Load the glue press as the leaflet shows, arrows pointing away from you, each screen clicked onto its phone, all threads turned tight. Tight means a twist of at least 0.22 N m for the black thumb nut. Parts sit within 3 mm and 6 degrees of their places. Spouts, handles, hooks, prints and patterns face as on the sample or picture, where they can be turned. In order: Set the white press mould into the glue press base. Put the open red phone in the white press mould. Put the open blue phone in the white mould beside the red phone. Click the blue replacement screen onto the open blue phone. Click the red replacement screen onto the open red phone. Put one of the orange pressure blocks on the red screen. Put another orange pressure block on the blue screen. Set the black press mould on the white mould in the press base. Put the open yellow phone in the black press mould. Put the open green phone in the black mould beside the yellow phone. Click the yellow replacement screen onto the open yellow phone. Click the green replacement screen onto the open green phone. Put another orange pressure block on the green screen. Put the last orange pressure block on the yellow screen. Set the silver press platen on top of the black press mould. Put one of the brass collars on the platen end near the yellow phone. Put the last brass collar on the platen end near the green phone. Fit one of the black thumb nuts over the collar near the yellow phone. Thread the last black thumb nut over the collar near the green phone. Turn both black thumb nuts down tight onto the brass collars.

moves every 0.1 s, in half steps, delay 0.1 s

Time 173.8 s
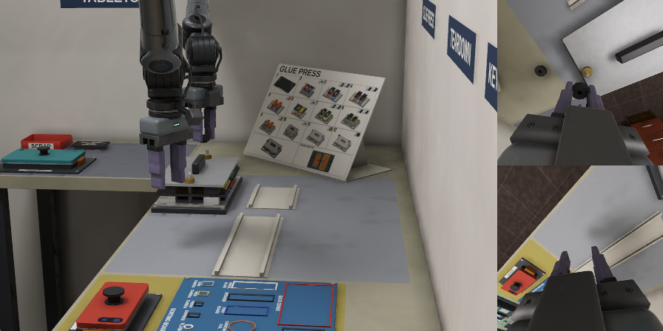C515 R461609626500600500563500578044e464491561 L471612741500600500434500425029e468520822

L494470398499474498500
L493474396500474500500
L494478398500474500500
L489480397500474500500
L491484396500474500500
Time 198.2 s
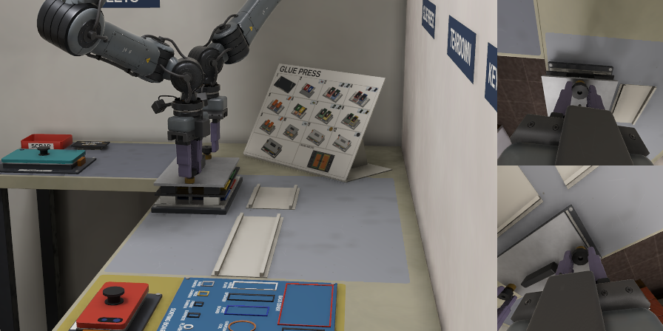C515 R467621689500600500431500428031e417532631 L475621743500600500587500450031e527519798

R498500501501564502500 L502500499499566498500
R499500503500536500500 L502500499500536500500
hold
hold
hold
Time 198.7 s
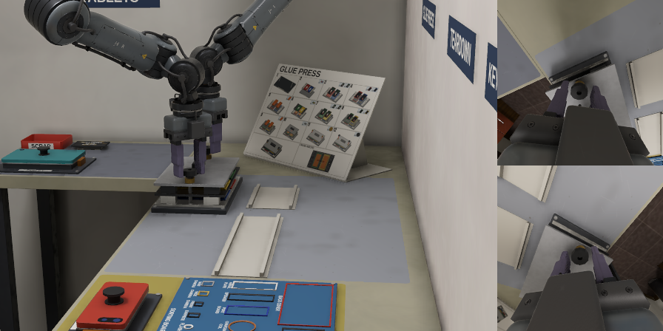C515 R467621689500600500416500446043e412529638 L475621743500600500573500432044e532518791

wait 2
R500500500500474500500 L500500500500476500500
R500500500500446500500 L500500500500446500500
R500500500500420500500 L500500500499420498500e449508560
R501500502500402500500 L499500498499402498500
R500500500500394500500e565522432 L498500501500392500500
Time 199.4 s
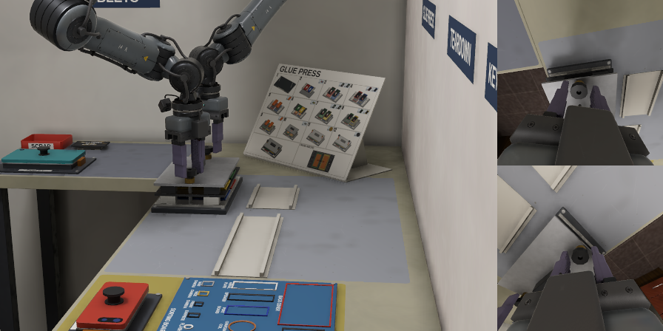C515 R467621689500600500451500413043e420534627 L475621743500600500596500472044e522519803

R500500500500392500500 L500500500500392500500
R502500499500392500500 L500500500500394500500
R500500500501394502500 L502500499499392498500
R500500500501392502500 L502500499499392498500
R500498500500392500500 L500500500500394500500
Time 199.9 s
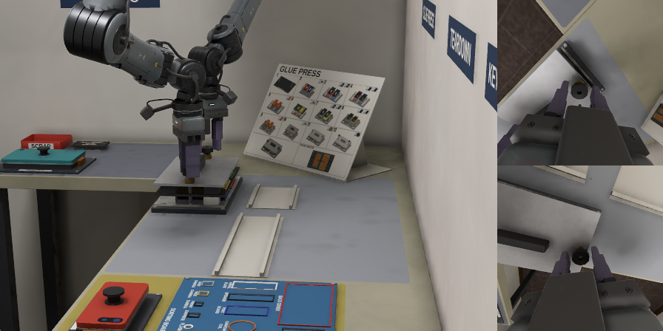C515 R467621689500600500550500413043e438537612 L475621743500600500572500569044e503521815

R500498500500394500500 L500500500500394500500
R500500500501394502500 L500500500500392500500
R498500501501394502500 L500500500500392500500
R498500501500394500500 L500500500500392500500
R500500500500394500500 L502500499501394497500
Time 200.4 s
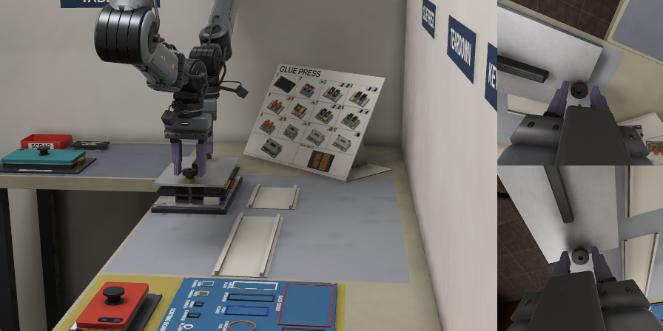C515 R467621689500600500600500510043e452537605 L475621743499600500467500594044e486521821

R500500500501394502500 L502500499502394499500
R498500501501392502500 L499500498500392500500
R499500503500392500500 L500500500500392500500
R501500502500394500500 L500500500500394500500
R500500500501394502500 L500500500499394498500
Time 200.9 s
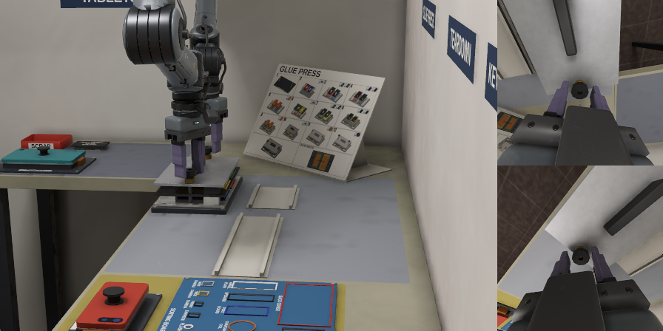C515 R467621689500600500551500586043e464537604 L475621743499600500404499529044e468521821

R499500498501392502500 L499500498501392497500
R500500500500394500500 L502500499502392499500
R500500500500394500500e547502517 L502500499500394500500
R498500501500394500500 L500500500500394500500e416494467
R500500500500392500500 L500500500500392500500
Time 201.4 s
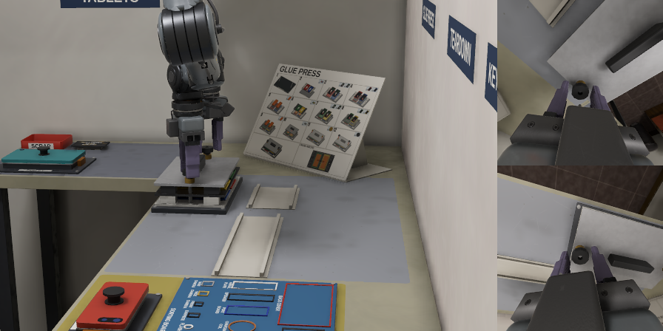C515 R467621689500600500443500582043e478537608 L475621743500600500434500425044e447520815

R502500499498392501500 L500500500500394500500
R500500500498394501500 L501500502500394500500
R498500501500394500500e570486540 L500500500502394499500
R500500500500394500500 L501500497502392499500
R500500500498398501460 L502500499500396500460
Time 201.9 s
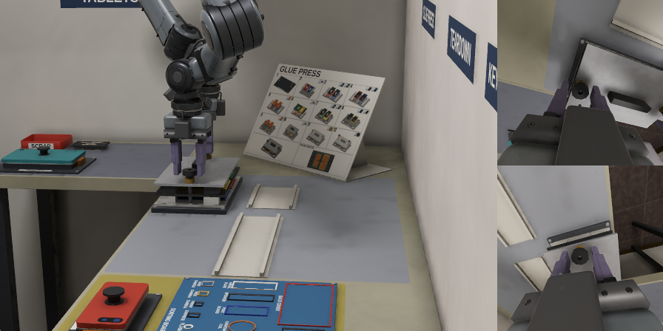C515 R467621689501600500400501502043e499533619 L475621743500600500521500402044e424517798

R500500500498414501460 L498500501500414500460
R500500500501436502460 L500500500502438499460e467490450
R499500498501466502500 L500500500502466499500
L502500499500490500460
R498500501500500500469 L502500499500500500468
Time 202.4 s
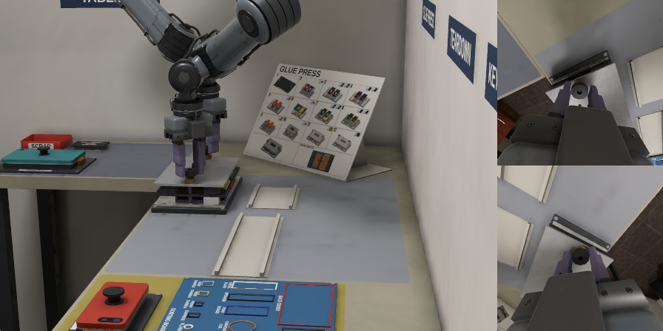C515 R467621689500600500416500445030e509529626 L475621743500600500573500432031e416515785

hold
hold
hold
R498500501500526500500 L502500499499526498500
R498500501500556500500 L502500499499554498500
R498500501500582500500e441526455 L502500499500580500500
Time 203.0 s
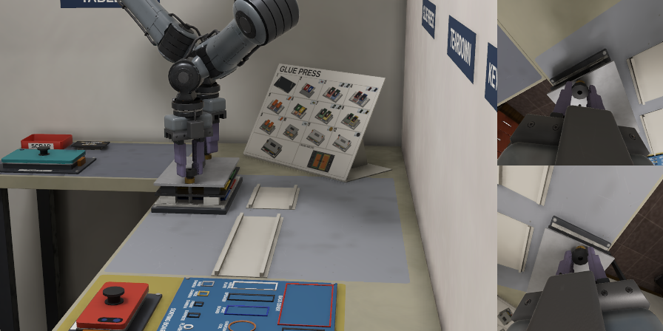C515 R467621689500600500407500463030e505530623 L475621743500600500558500419031e419516791

R498500501500600500500 L502500499500600500500
R499500503500608500500 L502500499499608498500
R499500503500610500500 L502500499498610501500
R499500503501610502500 L502500499498610501500
R499500503501610502500 L502500499498608501500
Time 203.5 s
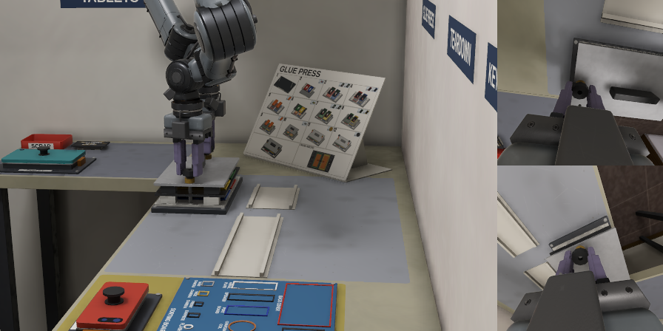C515 R467621689500600500418500558030e485536611 L475621743500600500463500407031e440520811

R499500503501610502500 L502500499498610501500
R501500502501610502500 L502500499498610501500
R501500502501610502500 L502500499498608501500
R501500502501610502500 L502500499498608501500
R501500502501610502500 L502500499498610501500
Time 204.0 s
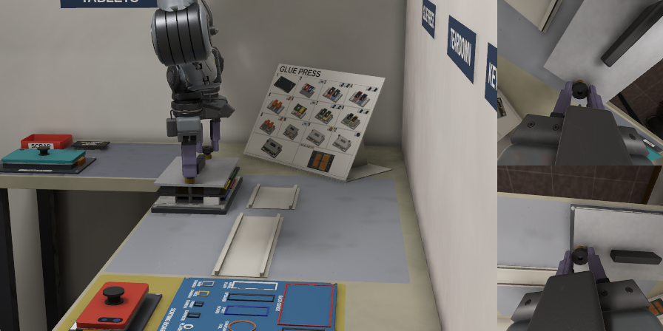C515 R467621689500600500519500598030e468537605 L475621743500600500400500495031e461521820

R500500500501608502500e443498490 L502500499500610500500
R500500500500608500500 L502500499501610502500
R500500500500608500500 L502500499501608502500
R500500500500608500500 L503500501501608502500
R500500500500608500500 L503500501501610502500
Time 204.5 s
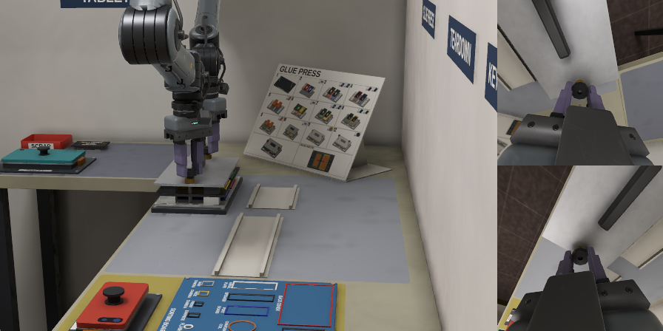C515 R467621689500600500595500533030e456537604 L474621743500600500445501584031e480521821

R500500500500608500500 L503500501501610502500
R500500500500608500500 L502500499500608500500
R500500500500608500500e447500521 L502500499500608500500
R500500500500606500500 L502500499500610500500
R500500500500608500500 L502500499500610500500
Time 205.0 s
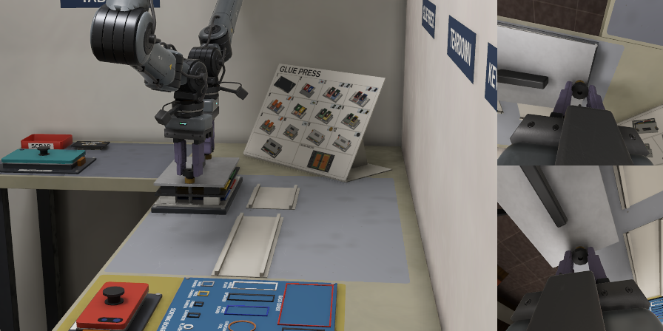C515 R467621689500600500582500443030e443537609 L474621743500600499535501594031e497521818

R500500500500608500500 L502500499500608500500
R500500500500608500500 L502500499500610500500
R498500501500608500500 L502500499500610500500
R498500501500608500500 L502500499500608500500
R498500501500606500500 L502500499500608500500
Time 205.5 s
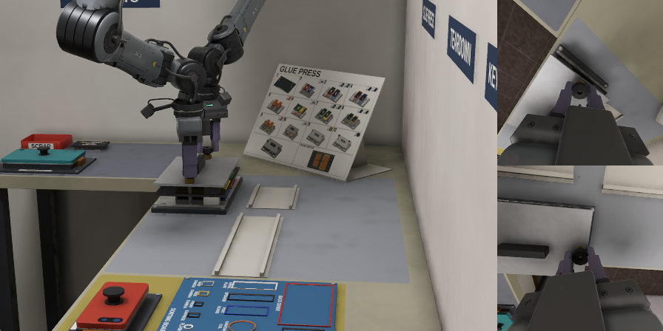C515 R467622689500600500492500400030e426535621 L474621743500600500598501517031e516520808

R498500501500606500500 L502500499500610500500
R498500501500604500513e442478565 L502500499500606500512
R498500501500588500500 L502500499499588498500
R498500501500564500500 L503500501499566498500
R498500501500534500500 L503500501500536500500
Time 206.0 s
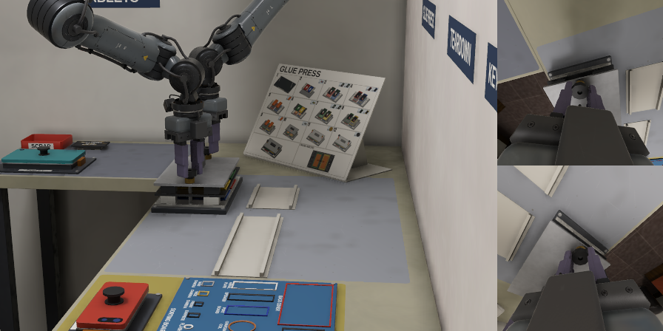C515 R467622688500600500419500441041e412530637 L474621743500600500577500436031e531518792

L503500501500512500500
R504500502500502500500
hold
hold
hold
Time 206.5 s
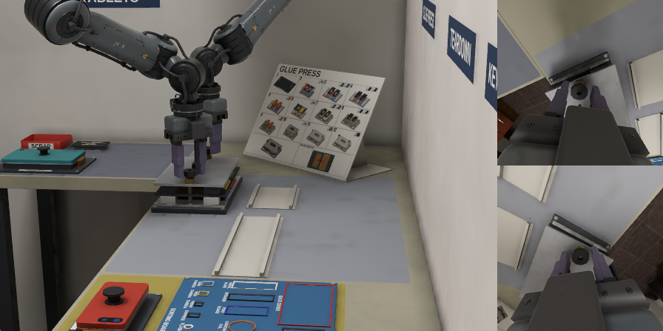C515 R467622689500600500416500446043e412529638 L475621743500600500573500432043e532517791

R500500500500474500500 L499500498500476500500
R500500500500444500500 L499500498500446500500
R500500500500420500500e543522442 L498500501500420500500
R498500501500402500500 L500500500499402498500
R500500500500394500500 L500500500499394498500e429508567
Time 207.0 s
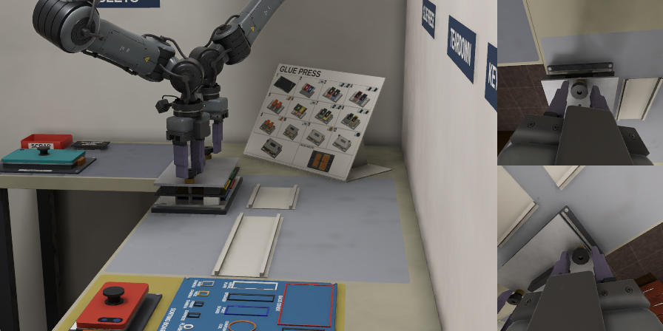C515 R467622689500600500469500405043e421534627 L475621743500600500600500493043e523519802

R500500500500392500500 L500500500500392500500
R500500500501392502500 L500500500500392500500
R500500500501394502500 L502500499500394500500
R500500500500394500500 L500500500500394500500
R498500501500392500500 L500500500500392500500
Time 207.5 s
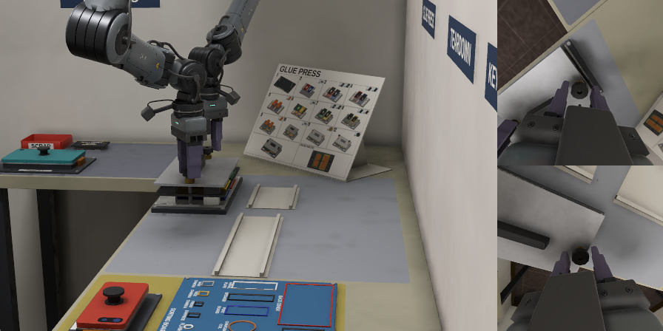C515 R467622689500600499559499419043e438537613 L475621743499600500565500576043e503521815

R500500500501392502500 L502498499499392498500
R500498500501394502500 L502498499501394497500
R500498500501394502500 L500500500502394499500
R500500500501394502500 L499502498500394500500
R498500501500394500500 L500500500500392500500
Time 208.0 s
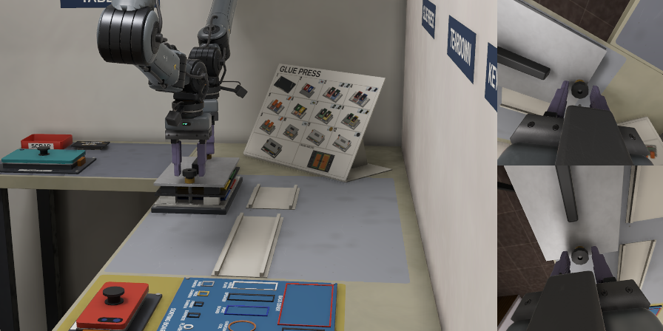C515 R467622689500600500598500520043e451537605 L475621743500600500458500591043e486521820

R499500503502394499500 L500500500500392500500
R501500502501394502500 L500500500499394498500
R498500501501392502500 L499500498499394498500
R498500501500392500500 L500500500500392500500
R500500500500394500500 L502500499500392500500
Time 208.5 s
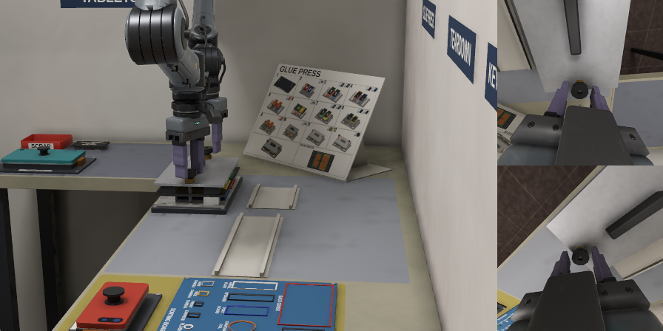C515 R467622689501600500532500595043e464537604 L475621743500600500400500509043e468521821

R500500500501394502500 L502500499500394500500
R500500500500394500500 L499500498500394500500
R500500500500394500500 L500500500502392499500
R500500500498394501500e550500522 L501500502502392499500
R499500498498392501500 L500500500500394500500
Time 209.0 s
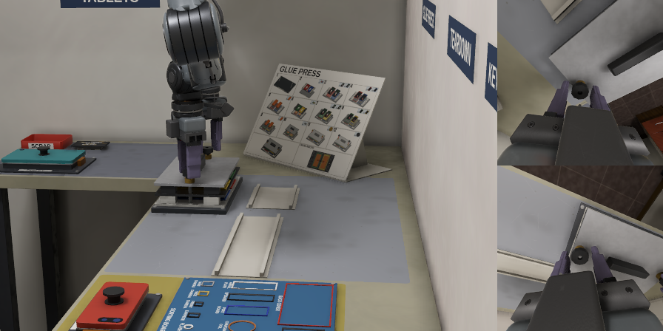C515 R467622689500600500443500582043e479537608 L475621743500600500434500425043e448520815

R498500501501392502500 L500500500500394500500
R501500502500394500500 L502500499500394500500
R502502499500394500500e571486542 L502500499500394500500
R499502498500394500500 L500500500502394499500
R499500498498398501460 L500500500502396499460
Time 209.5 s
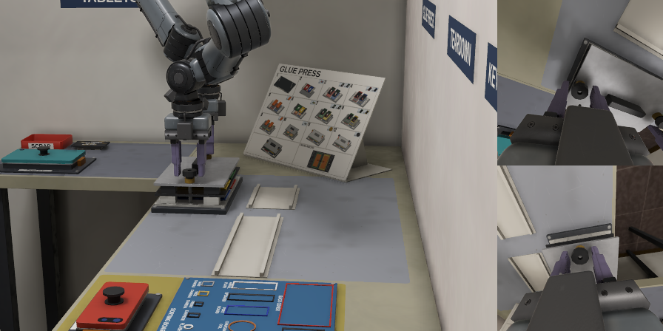C515 R467622689500600501400500492043e500533619 L475621743500600500531500405043e425518799

R500498500498414501460 L500500500500412500460
R501500502500436500460 L498500501500436500460
R500500500500466500500 L500500500502468499500
L502500499502490499460
R498500501500500500471 L503500501500500500490
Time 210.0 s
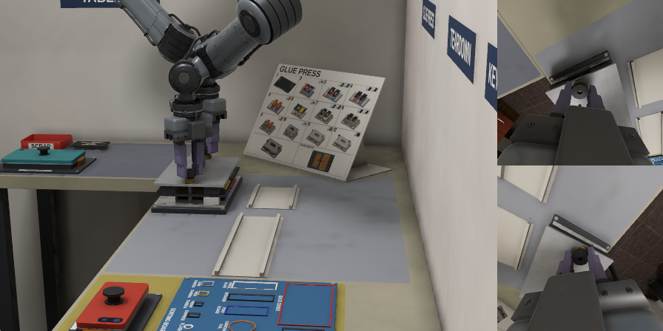C515 R467622689500600500416500445029e509529627 L474621743500600500573500432031e416515786

L503500501500502500490
L503500501500502500490
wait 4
R498500501501526502500 L503500501500526500500
R498500501501554502500e462516465 L503500501500554500500
R498500501501580502500 L502500499499582498500
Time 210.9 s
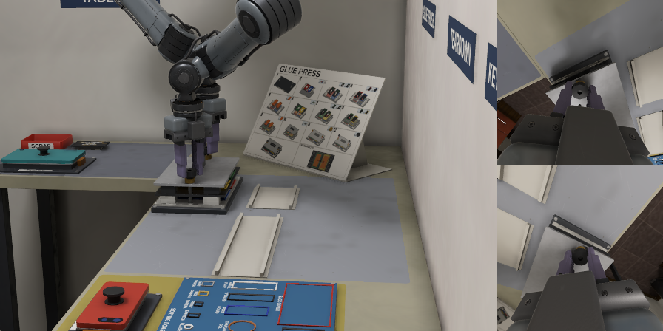C515 R467622689500600500410500457029e505531623 L474621743500600500563500423031e419516791

R498500501501600502500 L502500499499602498500
R499500503501608502500 L502500499499608498500
R499500503501610502500 L502500499499610498500
R499500503501610502500e419514458 L502500499500610500500
R499500503500608500500 L502500499500610500500
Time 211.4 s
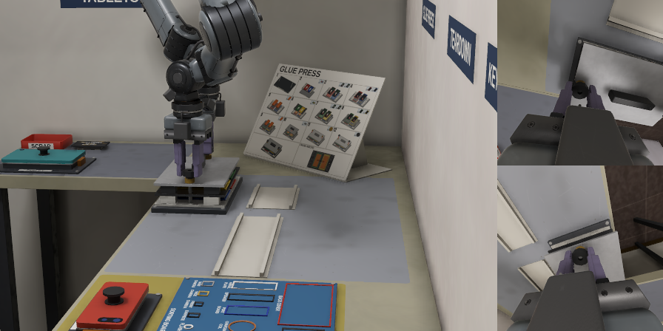C515 R467622689500600500413500549029e485536611 L474621743500600500473500404031e439520810

R499500503500608500500 L502500499498610501500
R501500502500610500500 L502500499498610501500
R501500502500610500500 L502500499498610501500
R501500502500610500500 L502500499498610501500
R501500502500610500500 L502500499498610501500
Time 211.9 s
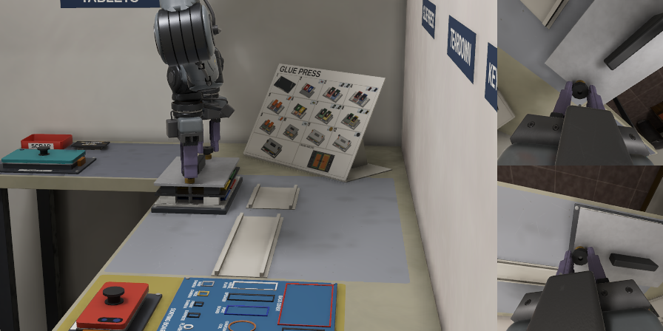C515 R467622689500600500498500600029e468537605 L474621743500600500403500475031e461521820

R501500502500610500500 L502500499498610501500
R500500500500610500500 L502500499498610501500
R500500500500608500500 L502500499500610500500
R500500500500608500500 L502500499500610500500
R500500500500610500500 L502500499501608502500
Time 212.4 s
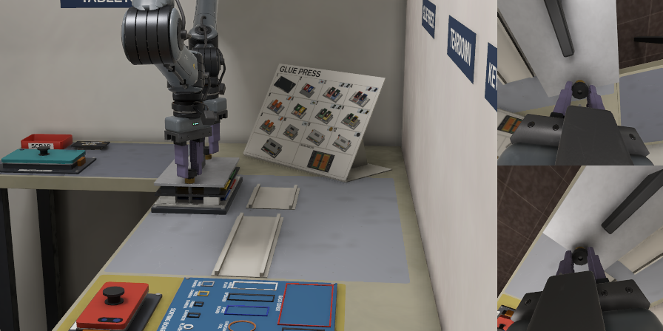C515 R467622689500600500585500552029e456537604 L475621743500600500429500571031e480521821

R500500500500610500500e450500512 L502500499501610502500
R500500500500608500500 L502500499500610500500
R500500500500610500500 L500500500500610500500
R500500500500610500500 L500500500501610502500
R500500500500610500500 L500500500501610502500
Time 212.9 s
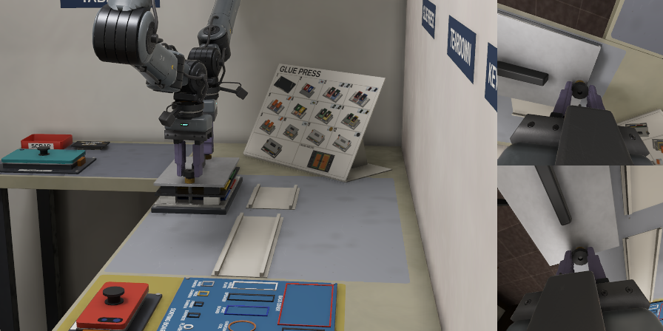C515 R467622689500600500588500453029e443537609 L475622743500600500525500597031e498521818

R500500500500610500500 L500500500500610500500
R500500500500608500500 L500500500500610500500
R498500501500608500500 L500500500500610500500
R498500501500610500500 L500500500500610500500
R498500501500610500500 L502500499500610500500
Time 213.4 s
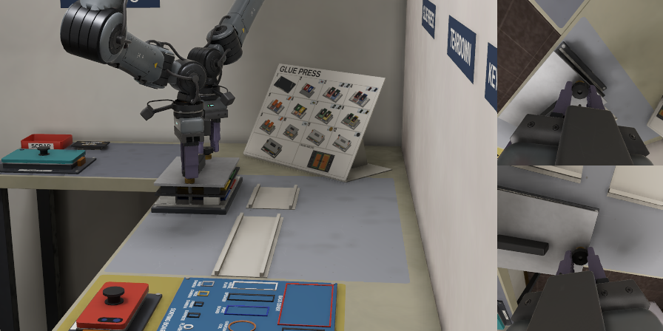C515 R467622689500600500494500400029e426535621 L474622743500600500598500517031e516520808

R498500501500610500500 L502500499500610500500
R498500501500608500514 L502500499500606500512
R498500501501590502500 L503500501500590500500
R498500501501568502500 L503500501500566500500e537494454
R500500500500490500500 L500500500500488500500
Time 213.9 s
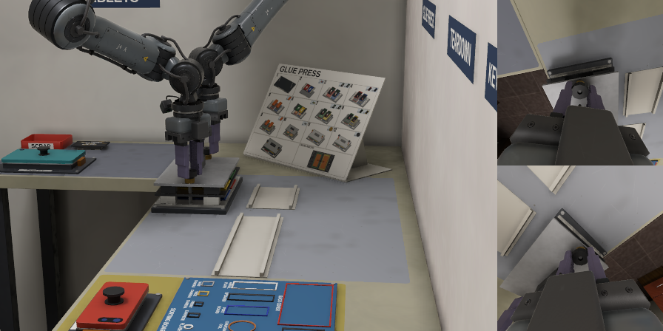C515 R467622689500600500424500435029e412530637 L474622743500600500580500439031e531518791

hold
hold
hold
hold
R501500502500476500500 L500500500500476500500
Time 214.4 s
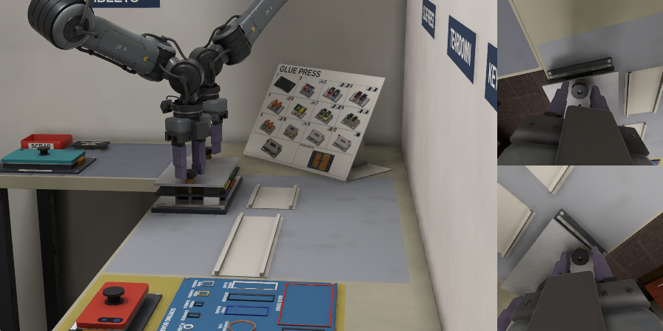C515 R467622689500600500431500428043e414531634 L474622743500600500586500449043e529519795

R499498503500448500500 L502500499500448500500
R501500502500422500500 L501500502500422500500
R500500500500404500500e560518438 L500500500500404500500
R499500498500398500500 L498500501500398500500
R499500498500398500500 L500500500500398500500
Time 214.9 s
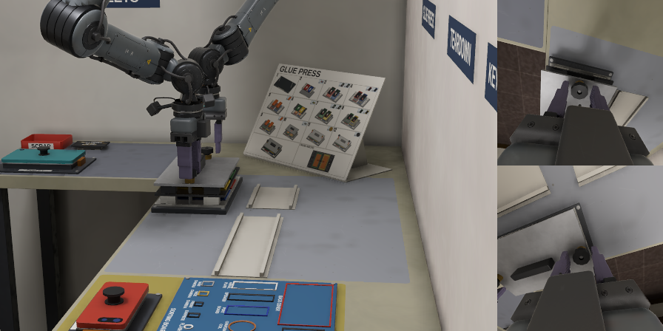C515 R467622689501600500500500400043e427535621 L475622743499600500598501522043e516520808

R498500501500396500500 L500500500500396500500
R500500500500396500500 L502500499500396500500
R500500500500398500500 L502500499500396500500
R500500500500398500500 L500500500500398500500
R501500502500398500500 L500500500502398499500
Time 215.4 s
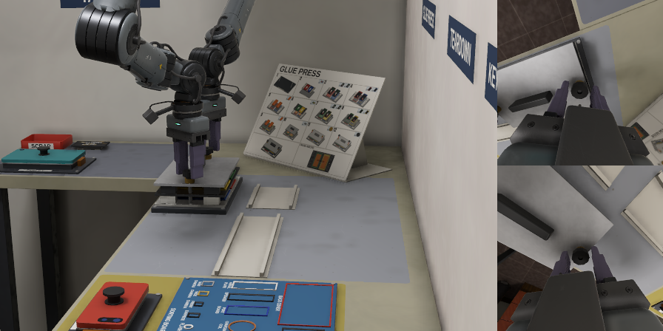C515 R467622689501600500579499438043e443537609 L475622743499600500543501590043e498521817

R500500500498398501500 L500500500502398499500
R500498500499398503500 L500500500500396500500
R500500500501398502500 L500500500500396500500
R500500500500396500500 L499500498500396500500
R500500500500396500500 L502500499500398500500
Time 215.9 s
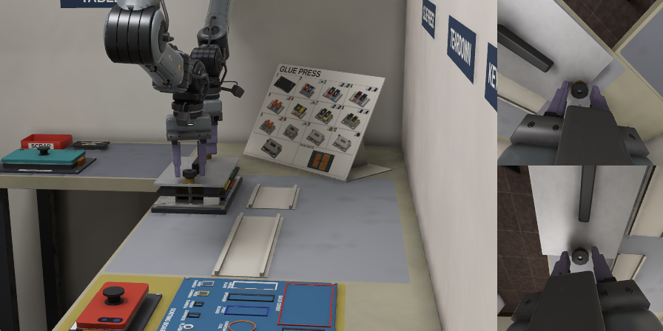C515 R467622689501600500594499533043e456537604 L475622743499600500447500585043e481521821

R499500503500398500500 L502500499502398499500
R498500501500398500500 L499500498502396499500
R500500500498398501500 L499500498500398500500
R500500500498398501500 L501500502500398500500
R500500500501398502500 L500500500500396500500
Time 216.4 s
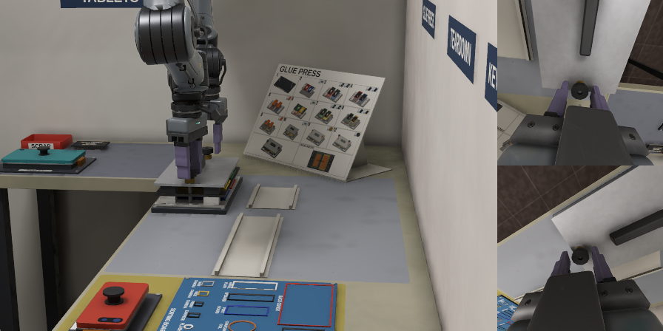C515 R467622689501600500523500597043e468537605 L475622743499600500400499502043e464521820

R500500500501396502500 L499500498502396499500
R498500501498396501500e547500519 L500500500502398499500
R500500500497398499500 L501500502500398500500e420496467
R498500501500398500500 L500500500500398500500
R500500500500396500500 L501498497502396499500
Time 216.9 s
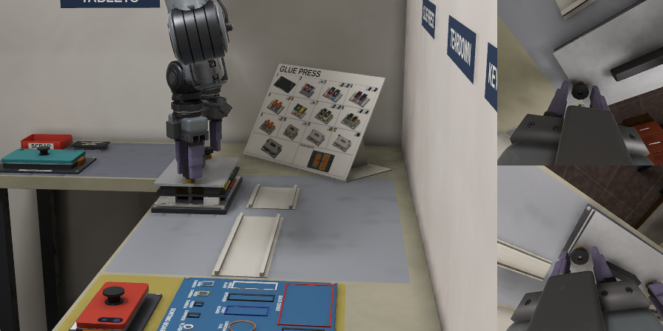C515 R467622689501600500430501572043e484536610 L474622743499600500445499416043e442520813

R502500499498398501500 L502498499502396499500
R500500500498402501460 L500500500500400500460
R500500500498418501460e554484534 L498502501500418500460
R502500499498440501460 L501500502502440499460
R497500499501466502500 L500500500502468499463
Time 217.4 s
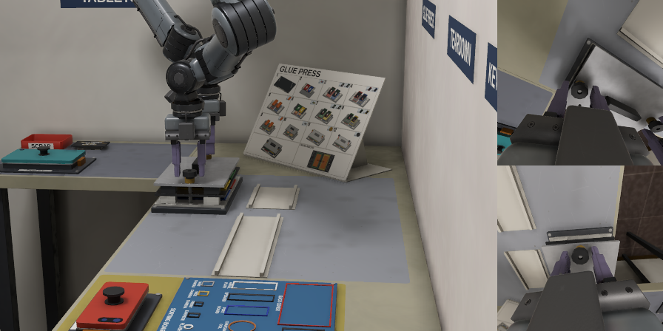C515 R467622689501600500400501491043e500532620 L475622743499600500531500405031e424517797

L500500500500490500500
R500500500500500500468
hold
hold
hold
R500500500500516500500 L500500500500526500500
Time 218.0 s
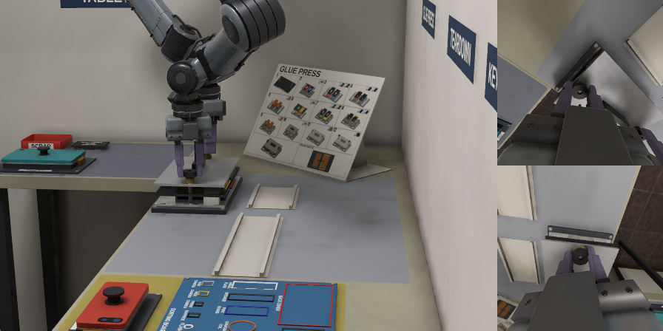C515 R467622689500600500402500482031e502532620 L475622743499600499540500408030e423517796

R500500500500532500500 L500500500500556500500
R500500500500498500500 L500500500500494500500
L500500500500466500500
hold
hold
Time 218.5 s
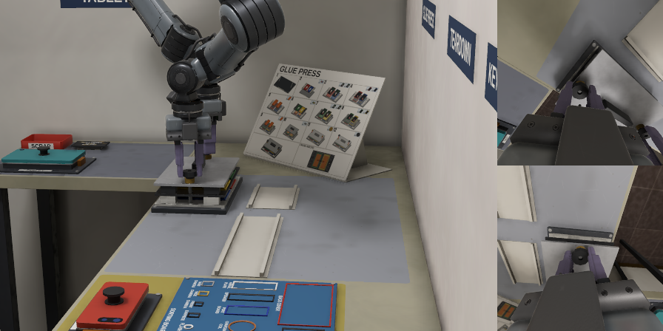C515 R467622689500600500401500485031e501532620 L475622743499600500534500406030e424517797

hold
L500500500500524500500
L500500500500554500500
L500500500500580500500
L500500500499598498500
L500500500499606498500
